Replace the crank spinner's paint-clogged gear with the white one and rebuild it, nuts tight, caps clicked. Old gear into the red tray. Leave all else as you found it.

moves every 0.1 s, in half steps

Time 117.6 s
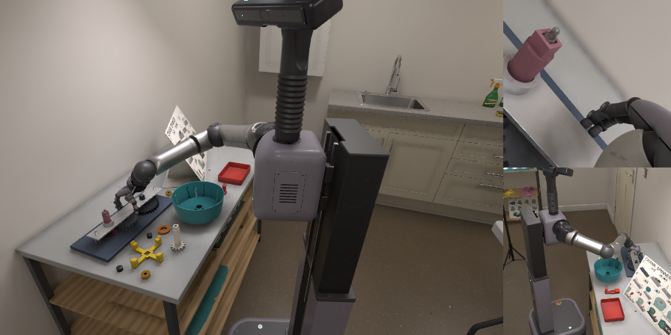C528 R394655455500600500407500535056t512505604i520574605m505575605r492534555e473595494

Rt500506500i500494500m500495500
Rt500505500i500495500m500495500
Rt500505500i500499500m500495500
Rt500500501m500498500
Rt501506500i499496500m500498500
Rt501513499i499493500m500495499r500500498
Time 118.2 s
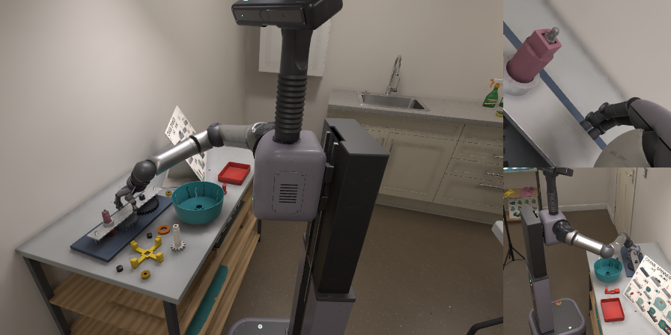C528 R394655455500600500407500536047t512510605i520570605m505570605r492534555e473595494

Rt501518497i499490499m500492498
Rr500500497
R501492498t501518497i499489499m500491499
R501482498r500500498
R501462498r500500498
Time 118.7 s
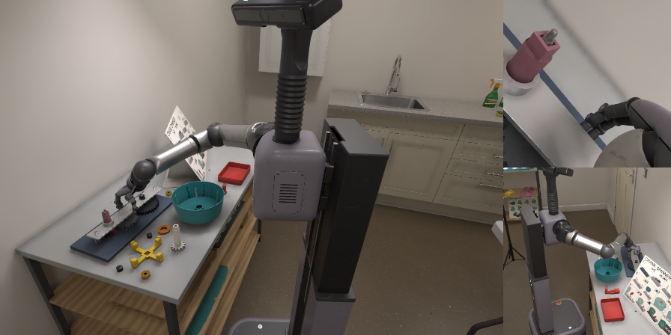C528 R394654455500600500407500536045t512511605i520569605m506569605r492534552e473595494

R501442498r500500498e502484507
R502426499e504480509
R502416499i500490499r500500498e504476509
R502414499
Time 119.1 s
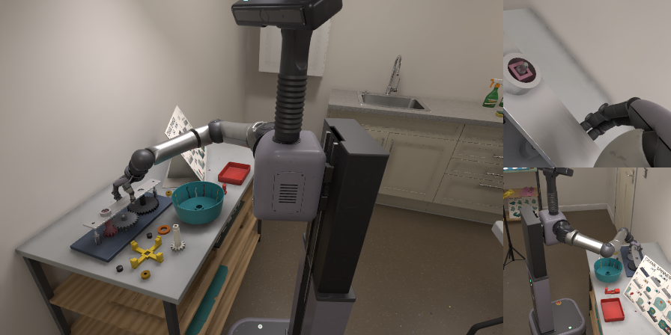C528 R394643455500600500407500535045t512511605i520569605m506569605r492534549e474592495

R501420496
R501442496m499491498r500501499
hold
hold
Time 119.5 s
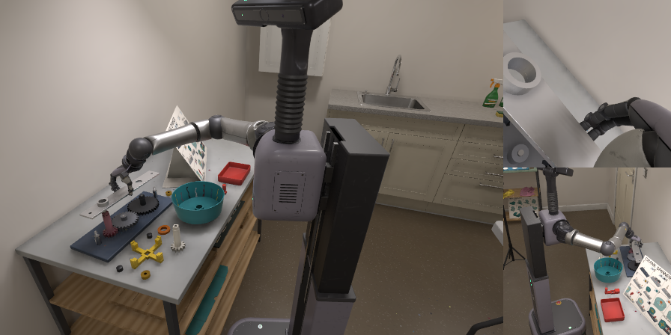C528 R394635455500600500406500535045t512511605i521569605m505569605r492535548e474588496

hold
Rr500501499
R502496499
hold
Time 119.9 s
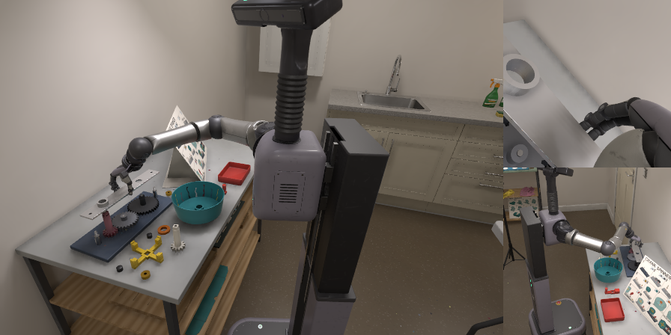C528 R394635455500600500407500535045t512511605i521569605m505569605r492536547e474588496

hold
R502496499
hold
R502496499
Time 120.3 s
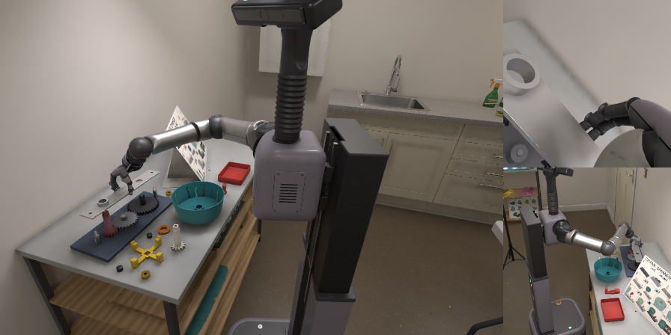C528 R394635455500600500407500535045t512511605i521569605m505569605r492536547e474588496

hold
hold
R532494505502486501500
R563492514502470501500
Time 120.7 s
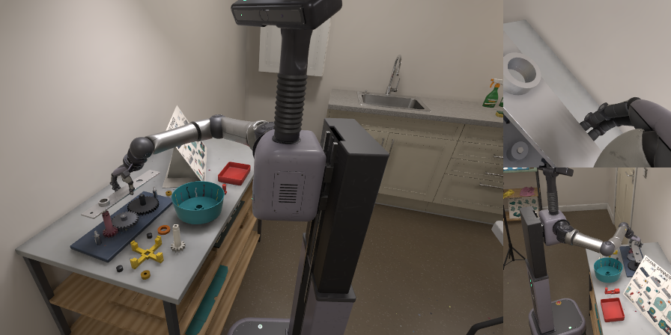C528 R395635455500600500405500532045t512511605i521569605m505569605r492536547e474588497

R589492522502458501500
R598490522499454502500
R598492522500454500500
R598492520500452500500
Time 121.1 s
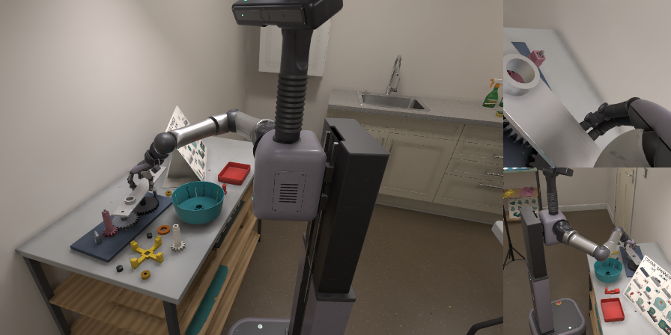C528 R411634460499600501400499507045t512511605i521569605m505569605r492536547e489585507

R598492520500452500500
R598492522500452500500
R598490522500452500500
R596492522502452501500
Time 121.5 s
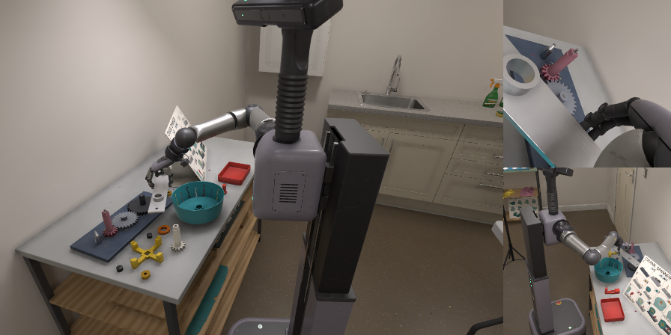C528 R427633464499600501402499480045t512511605i521569605m505569605r492536547e507582514

R596492522502452501500
R596492522501452498500
R594494521501452498500e607474496
R592496521501452498500e600474492
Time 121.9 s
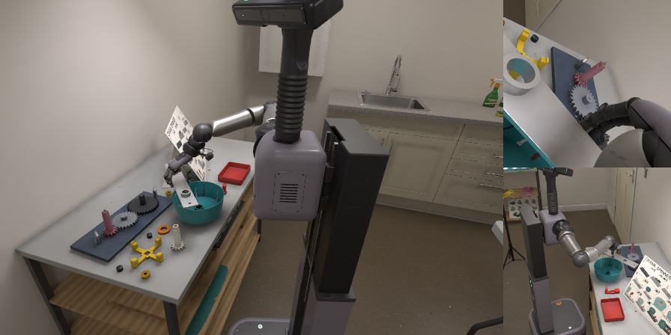C528 R442632467499600501411499454045t512511605i521569605m505569605r492536547e525579515

R582508520500452500500e585474487
R570520516500454500500
R554544514500458500500
R539562509502464501500
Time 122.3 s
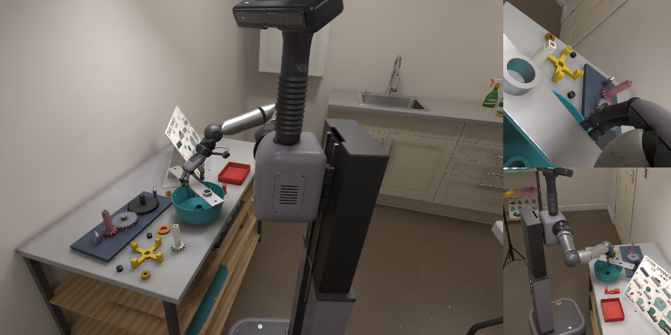C528 R454636470498600501425499433045t512511605i521569605m505569605r492536547e537575513

R522566504502474501500
R510556501t501514498i499493499m500494498
R502534499501494498500t500505500i500497500m500498500
Rt500499500i500501500m500501500
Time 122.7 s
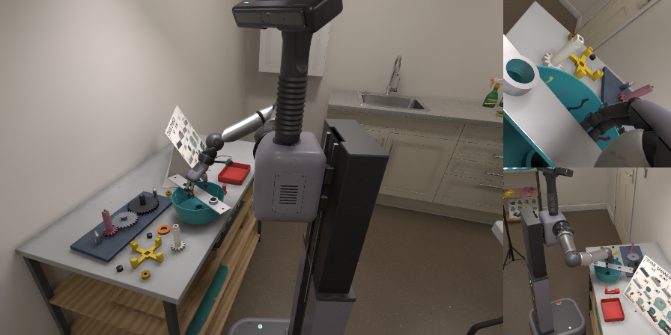C528 R456645471498600502432500427046t512511605i520569605m505569605r492536547e536576514

Rt500498500i500502500m500502500
Rt500497500i500503500m500503500
Rt500496500i500504500m500504500
Rt500492500i500507500m500507500r500499504
Rr500498505
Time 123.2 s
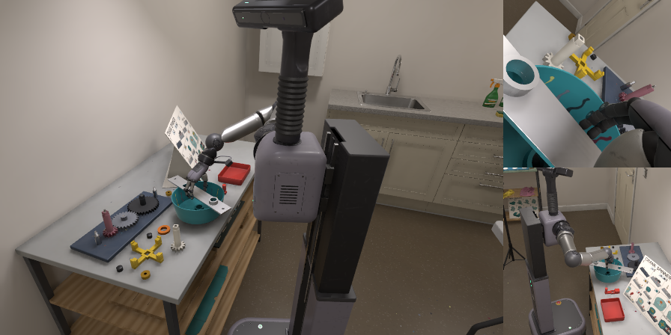C528 R456645471498600502432500427054t512507605i521573605m505573605r492536547e535576514

Rr500498505
Rm500501500r500499505
Ri499500500
hold
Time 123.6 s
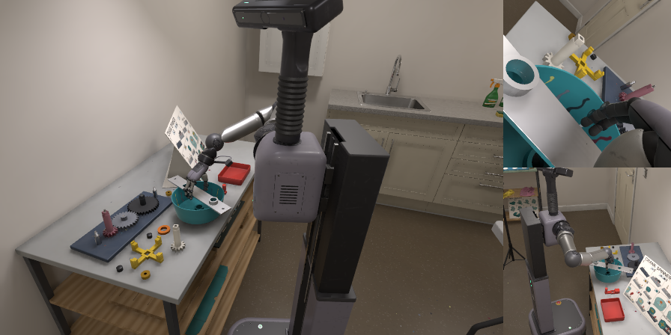C528 R456645471498600502432500427064t512501605i520578605m505578605r492533554e535576514

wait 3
R498500499
hold
hold
R499500498
hold
hold
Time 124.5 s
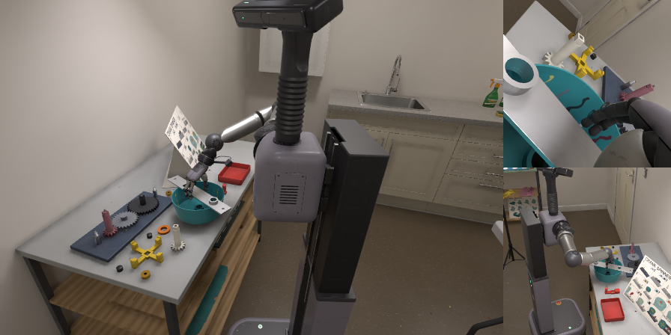C528 R455646471498600502432500427065t512501605i520578605m505578605r492533555e535576514

R497470497500506500500
R492442493500512500500t500503500i500496500m500496500
R475424484500522500500t500511500i500489500m500489500
R458428473500532500500
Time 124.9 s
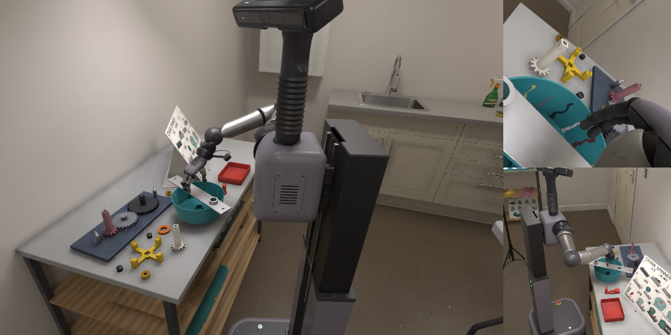C528 R453637470498600502426500433052t512506605i520571605m505571606r492533555e536576513

R434448462500540500500t501504500i500498500m500498500
R415468454498544499500t501500500i500498500m500497500
R401484446498546501500t500501500i500498500
R396492442498546501500t500509499i500494500m500494499r500501499
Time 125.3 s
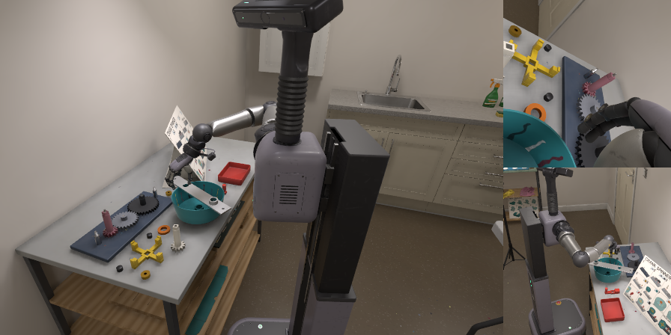C528 R442632464499600501414500449046t513509605i520568605m505568606r492533555e524579515

R393496439499546502500t500501500i500499500m500499500r500500501
R393498439499548502500t500507499i500496499m500497499r500500499
R392498441499548502500t500498500i500502500m500502500r500500501
R392498441500548500500
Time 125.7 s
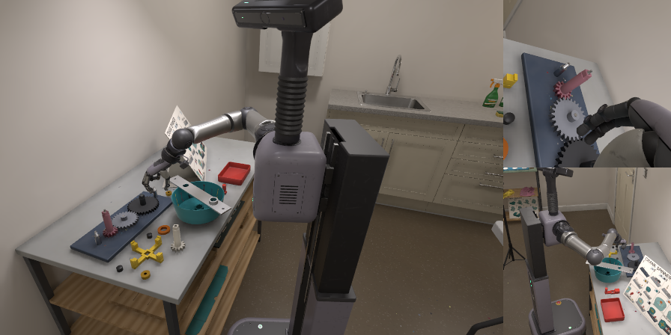C528 R422632454499600501403500477038t513514604i520565605m505565605r492534555e502584512

R392498441500548500500
R395498440500548500500
R395500440499546502500
R395500440499546502500
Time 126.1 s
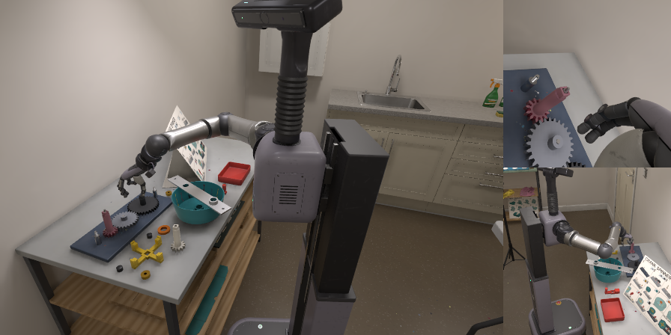C528 R405631444500600500400500504042t513512604i520567605m505567605r492534556e481587502

R394500442500546500500e396512401
R398502443500546500500e406510395
R416514452500542500500e424514403
R438528463500536500500
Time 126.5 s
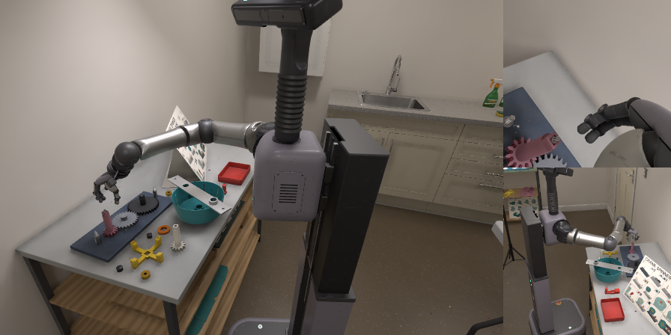C528 R388632435500600500404500528042t513512604i520567605m505567605r492534556e465589486

R464526479
hold
R497504495501504502500
hold
